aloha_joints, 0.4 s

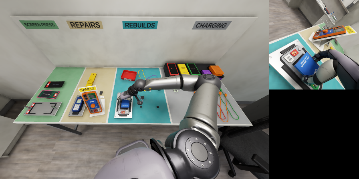R joints 91 61 69 120 88 37 167, 413 -70 61, 0 -1 -100, 36 93 -1, 52, tips 13 8 105, 20 72 106, 6 72 105, -8 36 47. Torso joints 805. Base. Head -21 55. Camera 119 -27 627, 54 -20 -82, -35 -94 0
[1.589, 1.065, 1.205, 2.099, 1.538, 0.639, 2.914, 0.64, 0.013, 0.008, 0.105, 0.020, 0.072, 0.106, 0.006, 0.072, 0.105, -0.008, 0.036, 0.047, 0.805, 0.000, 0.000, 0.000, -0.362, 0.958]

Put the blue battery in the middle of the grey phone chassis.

[1.526, 1.003, 1.209, 2.054, 1.468, 0.591, 2.968, 0.45, 0.014, 0.020, 0.104, 0.020, 0.067, 0.106, 0.005, 0.066, 0.105, -0.008, 0.036, 0.047, 0.807, 0.000, 0.000, 0.000, -0.361, 0.958]
